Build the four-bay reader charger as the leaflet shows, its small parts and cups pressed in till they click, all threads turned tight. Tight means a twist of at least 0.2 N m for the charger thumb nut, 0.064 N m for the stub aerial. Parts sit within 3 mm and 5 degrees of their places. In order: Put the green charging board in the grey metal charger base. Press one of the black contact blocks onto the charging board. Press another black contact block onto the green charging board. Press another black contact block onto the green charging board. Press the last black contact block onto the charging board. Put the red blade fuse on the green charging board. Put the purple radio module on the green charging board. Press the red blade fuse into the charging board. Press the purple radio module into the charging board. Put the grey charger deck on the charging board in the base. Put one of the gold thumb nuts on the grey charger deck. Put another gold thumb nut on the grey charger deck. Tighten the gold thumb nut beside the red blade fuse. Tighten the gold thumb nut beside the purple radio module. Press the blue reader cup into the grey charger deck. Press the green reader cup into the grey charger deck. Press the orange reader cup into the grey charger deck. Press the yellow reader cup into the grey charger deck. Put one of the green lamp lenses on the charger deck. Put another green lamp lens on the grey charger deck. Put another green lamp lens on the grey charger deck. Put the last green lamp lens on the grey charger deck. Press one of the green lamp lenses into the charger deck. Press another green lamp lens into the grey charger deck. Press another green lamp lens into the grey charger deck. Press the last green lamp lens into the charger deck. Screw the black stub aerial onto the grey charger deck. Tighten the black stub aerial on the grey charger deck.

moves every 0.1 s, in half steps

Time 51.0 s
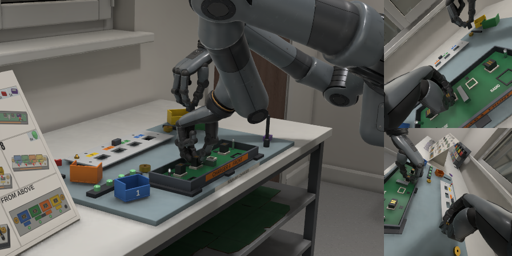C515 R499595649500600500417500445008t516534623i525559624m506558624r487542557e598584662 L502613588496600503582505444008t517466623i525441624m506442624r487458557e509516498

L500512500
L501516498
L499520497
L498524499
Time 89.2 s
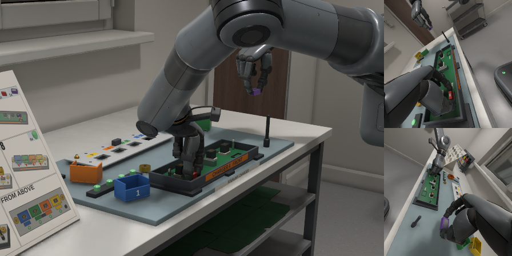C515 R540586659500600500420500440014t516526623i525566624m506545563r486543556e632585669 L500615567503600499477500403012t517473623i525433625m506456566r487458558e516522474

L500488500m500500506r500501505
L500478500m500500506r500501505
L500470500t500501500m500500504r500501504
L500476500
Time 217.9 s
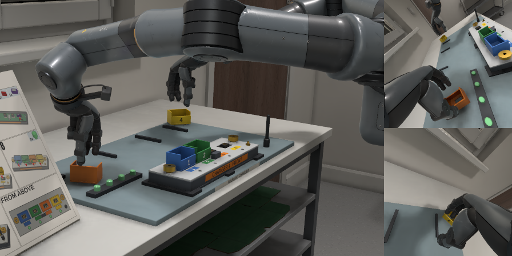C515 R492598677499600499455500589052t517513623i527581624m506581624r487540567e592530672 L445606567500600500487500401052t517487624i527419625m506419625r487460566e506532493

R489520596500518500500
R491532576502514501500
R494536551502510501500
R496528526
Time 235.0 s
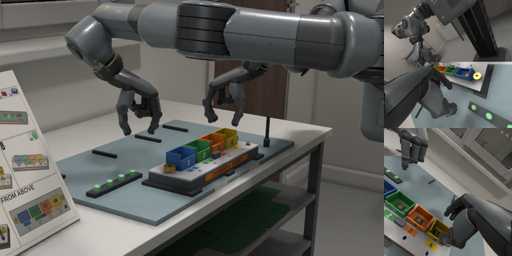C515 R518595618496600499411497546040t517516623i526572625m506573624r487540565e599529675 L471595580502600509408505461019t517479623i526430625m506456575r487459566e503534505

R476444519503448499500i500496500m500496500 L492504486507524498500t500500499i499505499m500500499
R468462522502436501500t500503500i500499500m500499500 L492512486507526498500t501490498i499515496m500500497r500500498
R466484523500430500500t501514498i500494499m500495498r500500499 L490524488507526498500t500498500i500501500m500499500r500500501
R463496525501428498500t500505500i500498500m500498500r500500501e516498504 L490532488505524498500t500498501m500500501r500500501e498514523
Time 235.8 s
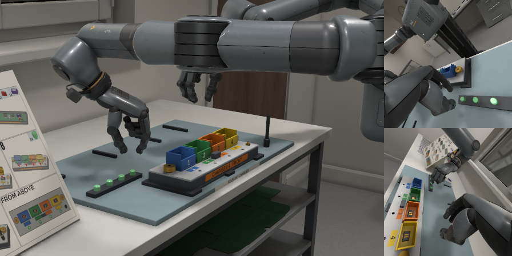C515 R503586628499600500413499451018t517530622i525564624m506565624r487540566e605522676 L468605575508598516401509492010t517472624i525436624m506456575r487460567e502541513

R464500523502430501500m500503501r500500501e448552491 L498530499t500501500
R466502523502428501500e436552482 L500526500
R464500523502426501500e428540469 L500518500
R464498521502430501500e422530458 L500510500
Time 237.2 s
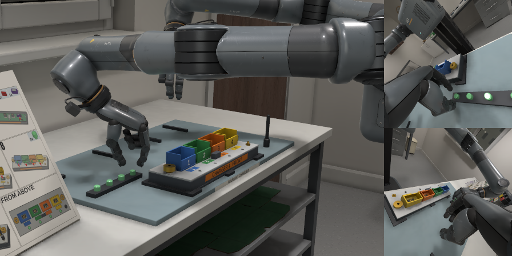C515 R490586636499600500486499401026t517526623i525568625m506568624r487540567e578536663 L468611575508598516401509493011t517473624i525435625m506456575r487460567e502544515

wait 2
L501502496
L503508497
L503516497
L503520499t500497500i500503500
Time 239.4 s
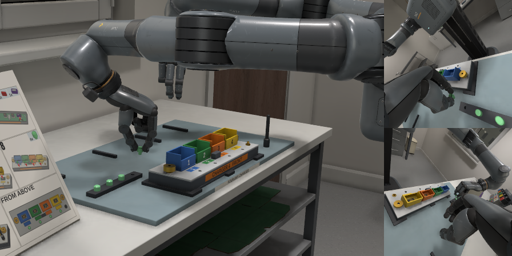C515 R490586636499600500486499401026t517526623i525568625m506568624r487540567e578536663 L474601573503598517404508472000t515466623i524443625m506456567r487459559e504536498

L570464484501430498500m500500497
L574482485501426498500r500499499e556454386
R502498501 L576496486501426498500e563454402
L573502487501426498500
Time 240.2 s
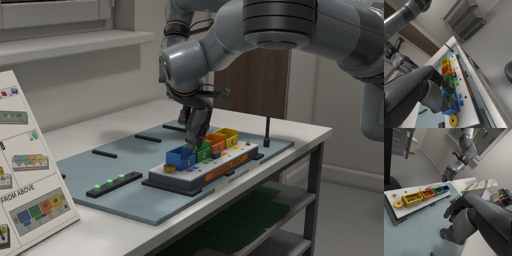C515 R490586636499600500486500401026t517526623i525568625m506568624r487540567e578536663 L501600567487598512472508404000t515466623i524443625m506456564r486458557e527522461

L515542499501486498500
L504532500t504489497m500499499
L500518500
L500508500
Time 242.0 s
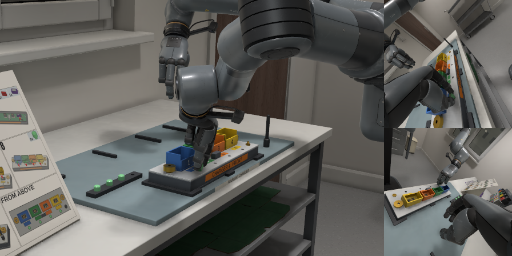C515 R490586636499600500486500401026t517526623i525568625m506568624r487540567e578536663 L504609567487598512478509403000t516466623i524443625m506455563r486458557e525525462

L500512500
L501512498
L500500500
Lt505489497
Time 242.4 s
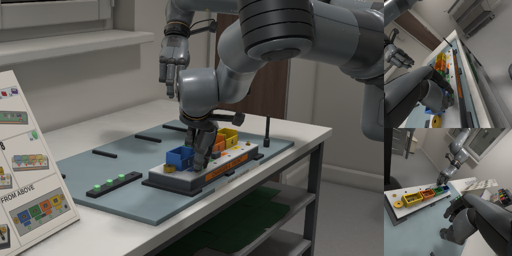C515 R490585636498600500486500401026t517526623i525568625m506568624r487540567e578536663 L504610567487598512478509403000t516466623i524443625m506455563r486458557e525525462

hold
hold
hold
hold
Lt502492498i499508497
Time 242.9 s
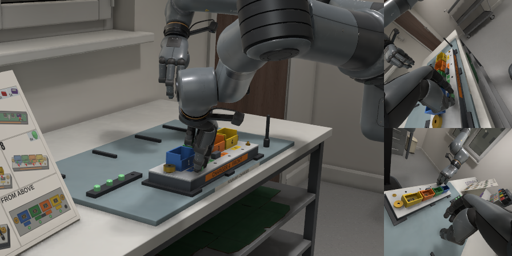C515 R490586636499600500486500401026t517526623i525568625m506568624r487540567e578536663 L504610567487598512478509403000t517466624i524443625m506455563r486458557e525525462

Lt501498499i500502499
L500500500t500501500i500499500
Lt500501500i500499500
Lt500502500i500498500
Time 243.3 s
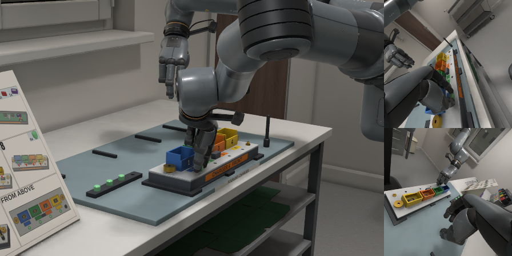C515 R490586636499600500486500401026t517526623i525568625m506568624r487540567e578536663 L504610567487598512478509403003t517468624i525441625m506455563r486458557e525525462

Lt500503500i500498500
Lt500505500i500495500m500501502r500501502
Lm500501506r500501505
Lt500504500m500502507r500501505
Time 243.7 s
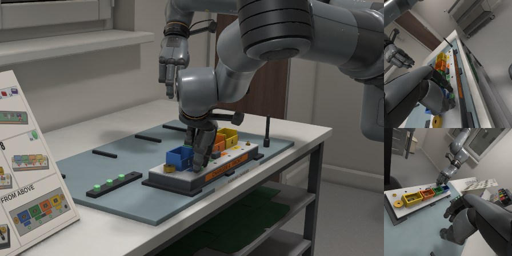C515 R490586636499600500486500401026t517526623i525568625m506568624r487540567e578536663 L504610568487598512478509403008t516471623i525437625m506456566r487459559e525525462

Lt501503500m500501507r500501506
Lm500500505r500501505
Li500501499m500499504
Lr500500502
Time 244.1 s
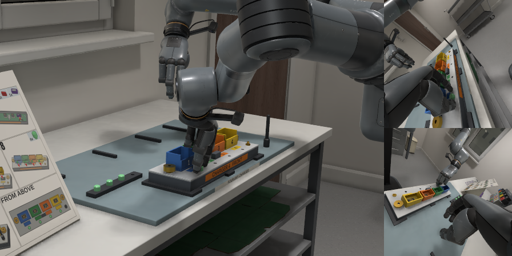C515 R490586636499600500486500401026t517526623i525568625m506568624r487540567e578536663 L504610568487598512478509403009t517473623i525437625m506457574r487460566e525525462

hold
hold
L501494498t500501501
L500484500
L496466500502502501500t500499500
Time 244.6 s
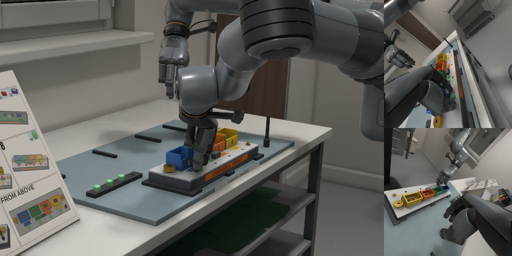C515 R490586636499600500486500401026t517526623i525568625m506568624r487540567e578536663 L504608567487598512478509403010t517474624i525437624m506456575r487460566e526525461

L490452498500508500500t500499500i500497501
L475450497499522502500
L458456497499536502500i500498500
L441470499498552499500
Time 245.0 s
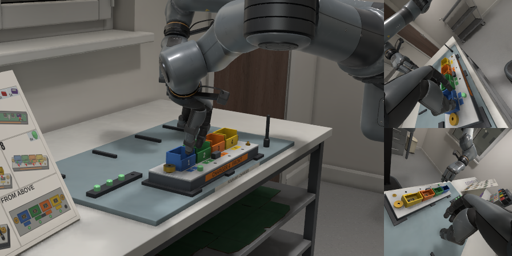C515 R490585636498600500486500401026t517526623i525568625m506568624r487540567e578536663 L498598567488598514463509407011t517473624i525435625m506456575r487460566e526522462

L429484501499564497500
L423494501501568498500
L422504498500568500500e437536581
L422516498499570502500e440536597
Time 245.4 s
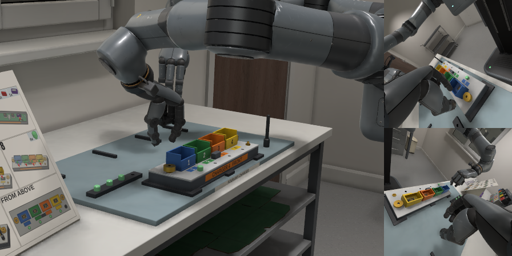C515 R490586636499600500486500401026t517526623i525568625m506568624r487540567e578536663 L482596567497598518424509436011t517473624i525435625m506456575r487460566e513528477

L423528499499568502500e447542606
L425542500499564502500e457548614
L432552500499558502500e468548618
L449552500497544501500
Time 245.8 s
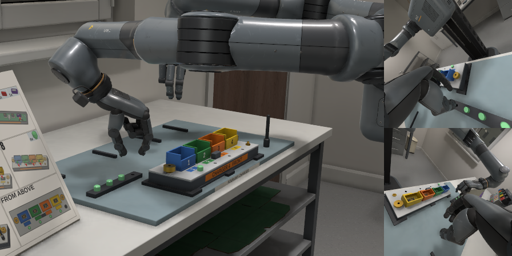C515 R490586636499600500486500401026t517526623i525568625m506568624r487540567e578536663 L467604567506598518403510479011t517473624i525435625m506456575r487460566e503538501

L468546499497530503500
L484530496
L494516498499504504500
hold
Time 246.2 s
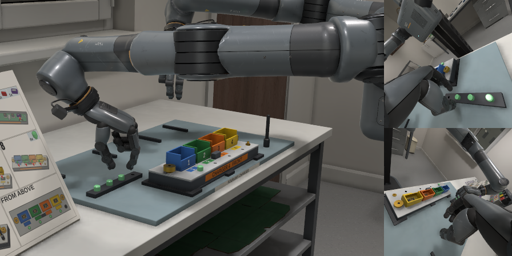C515 R490586636499600500486500401026t517526623i525568625m506568624r487540567e578536663 L463611566508598517401509493011t517473624i525435625m506456575r487460566e502543511

hold
hold
hold
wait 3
L501504498
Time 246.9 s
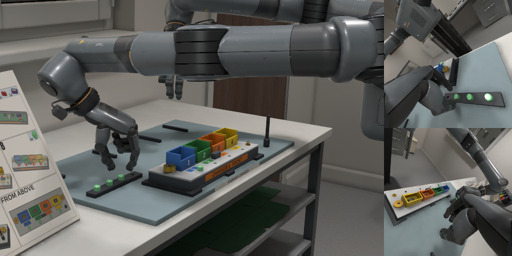C515 R490586636499600500486500401026t517526623i525568625m506568624r487540567e578536663 L463611566507598516401509493011t517473624i525435625m506456575r487460566e502543511

L501508498498500499500
L501516498
L501522498t500496500i500502500
L500520500t500494500i500504500
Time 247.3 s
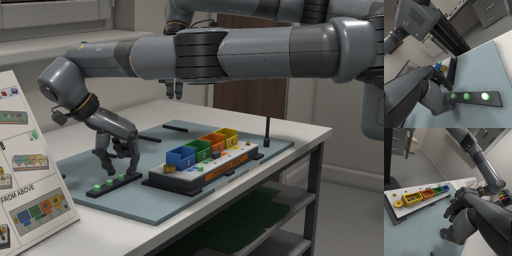C515 R490586636499600500486500401026t517526623i525568625m506568624r487540567e578536663 L463614566508598516401509493010t517472624i525435625m506456575r487460566e503545512

L500512500t500494500i500504500
Lt500495500i500504500
Lt500495500i500504500
Lt500495500i500505500
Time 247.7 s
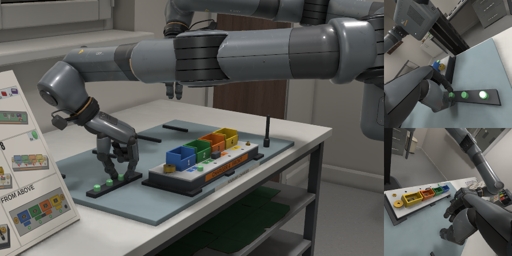C515 R490586636499600500486500401026t517526623i525568625m506568624r487540567e578536663 L463616566508598516401509493002t517466624i525439625m506456575r487460566e503546513

Lt500497499i500502499
Lt501494498i500506498m500500499r500500499
Lt501490496i499509496m500500497r500500497
Lt501489496i499510496
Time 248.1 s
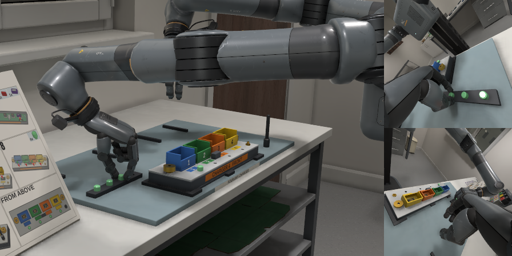C515 R490586636499600500486500401026t517526623i525568625m506568624r487540567e578536663 L463616566508598516401509493000t516464624i525440625m506456573r487460565e503546513

L502496501t501491497i499509497m500500497r500500497
L502488501t502495499i499506499m500500497r500500497
L506468502500498500500t503496499i500504499m500500497r500500497
L515450506500494500500m500500497r500499498
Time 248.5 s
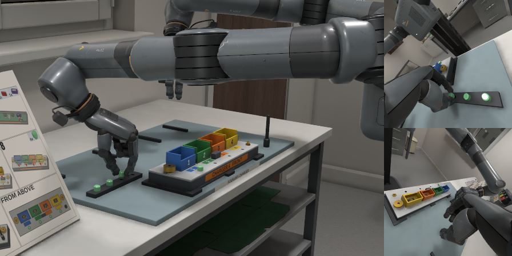C515 R490586636499600500486500401026t517526623i525568625m506568624r487540567e578536663 L463613566508598516401509492000t516464623i525441625m506456569r487460561e503544511

Re498500499 L534438511500486500500e503456448
L558432517501476498500
L583440525501464498500i500506498
L598456528501456498500t501494499i499507498m500500499r500500499
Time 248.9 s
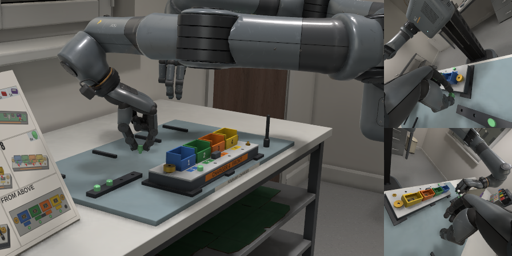C515 R490586636499600500486500401026t517526623i525568625m506568624r487540567e578536663 L475599570504598517404509475000t517464623i525440625m506456567r487459560e504535496

L608474532501454498500t502492498m500500498r500499498e531462418
L609490535501454498500t502491497i499508497e532464431
L605500533501454498500t502490497i499510497m500499498r500499498e529472445
L599508531501456498500t502490497i499511496m500499498e525480456
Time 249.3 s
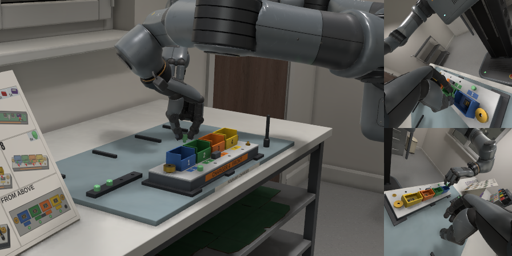C515 R490586636499600500486500401026t517526623i525568625m506568624r487540567e578536663 L498596577498599517418508443000t516464623i525441625m506456565r487458558e511527481

L582520527501464498500e516488474
L561532521501472498500t503490497r500500499e508492490
L534540513503484499500e501504498
L517540506502494501500t503491498i499508497
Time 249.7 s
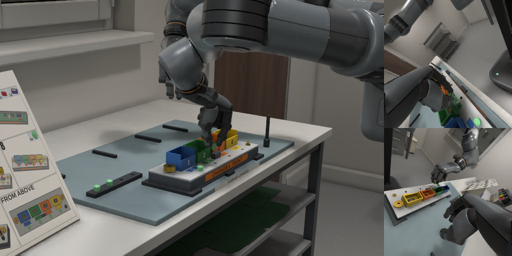C515 R490586636499600500486500401026t517526623i525568625m506568624r487540567e578536663 L511602582495598517432509427000t516464623i525441625m506455564r486457557e513526478

L506528500t503492498i499507497m500500499
L503516499t503495499i500504499m500500501r500500501
Lr500500502
Lt502495499m500501503r500501502
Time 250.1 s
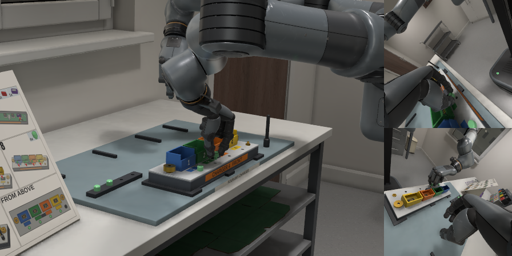C515 R490586636499600500486500401026t517526623i525568625m506568624r487540567e578536663 L512607582495598517432509427000t517464624i525440625m506455564r486457558e512527478

Lr500501502
hold
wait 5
L500502500
L500504500
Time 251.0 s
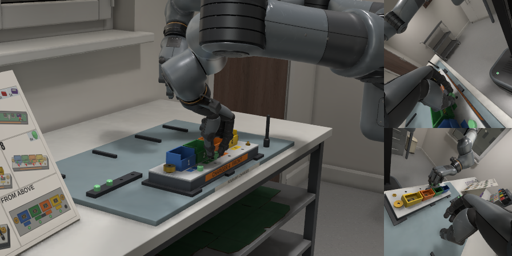C515 R490586636499600500486500401026t517526623i525568625m506568624r487540567e578536663 L512607582495598517432509427000t517464624i525440625m506456567r487458559e512527478

L501506498
L499506497
L499506497
L500508500
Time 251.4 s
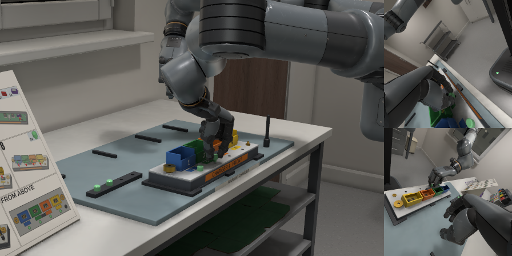C515 R490586636499600500486500401026t517526623i525568625m506568624r487540567e578536663 L512608581495598517432509427000t517464624i525440625m506456567r487458559e512528478

L502510501
L502510501
L500510500
L500500500t500495498i499507498m500500501
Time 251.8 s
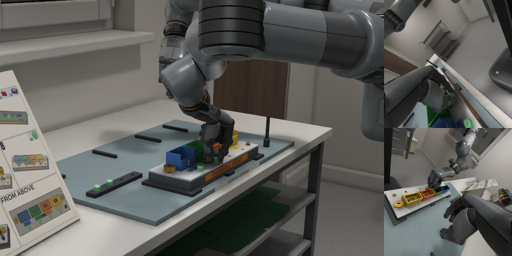C515 R490586636499600500486500401026t517526623i525568625m506568624r487540567e578536663 L512610582495598517432509427000t517464624i525440625m506456567r487458559e512529478

Lt500494498i499508497
Lm500500499r500500499
hold
Lt502494498i500506498
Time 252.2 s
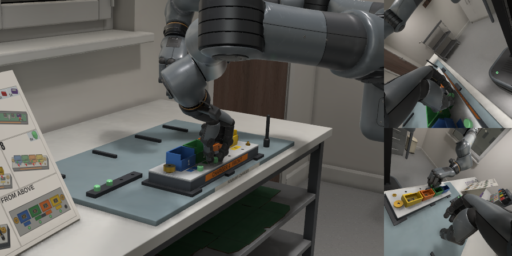C515 R490586636499600500486500401026t517526623i525568625m506568624r487540567e578536663 L512610582495598517432509427000t516464624i525441625m506456566r487458559e512529478

hold
hold
R502500501500502500500 Lt501497499i500503499
R505500504500506500500 Lt499500500i500499500
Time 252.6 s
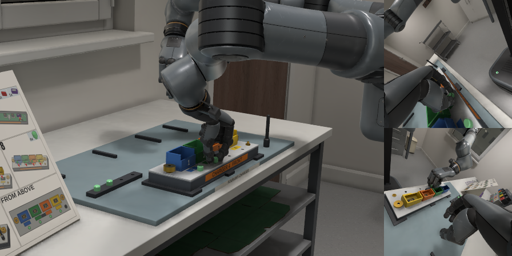C515 R490586636499600500485500401026t517526623i525568625m506568624r487540567e578536663 L512610582495598517432509427000t517465623i525440625m506456566r487458559e512529478

R517500513500520500500 Lt499501500
R528500521500536500500 Lt500502500i500499500
R541500533498550499500 Lt500503500i500498500
R551500541498562499500e604474554 Lt500504500i500497500
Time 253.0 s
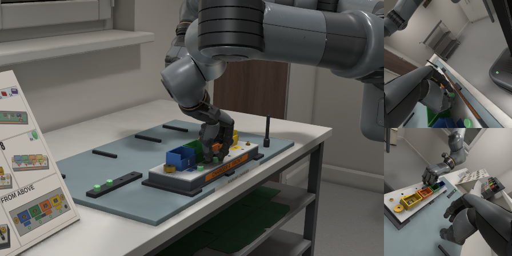C515 R496586641499600501461500408026t517526623i525568625m506568624r487540567e590534672 L512610582495598517432509427003t516467623i525438625m506456566r487458559e512529478

R556504545500570500500e611466546 L500496500i500498500
R557508543500572500500e611466533 L501490498i500501500
R557520541497572501500e599474522 L499472497500496500500t500502500i500501500m500500504r500501504
R555534542497570501500e593480514 L495454496500494500500m500500506r500501505
